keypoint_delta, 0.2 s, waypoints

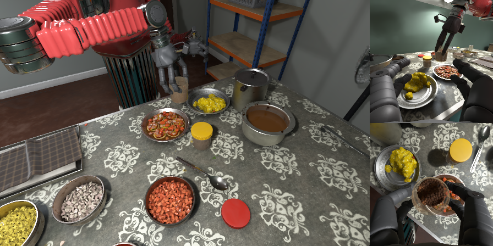R -38 373 582, 29 95 -12, -37 -1 -93, 49, tips 20 -33 146, 18 31 146, -18 33 146, -18 -35 146. L 25 368 804, -4 0 -100, -100 0 4, 84, tips 18 50 146, 18 -50 147, -18 -50 146, -18 50 147. Camera 545, -3 70 72, 100 4 0

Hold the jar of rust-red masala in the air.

R519486545493500500516501521t499535486i500451476m500450476r500552476 L500500499t500500500i500500500m500500500r500500500
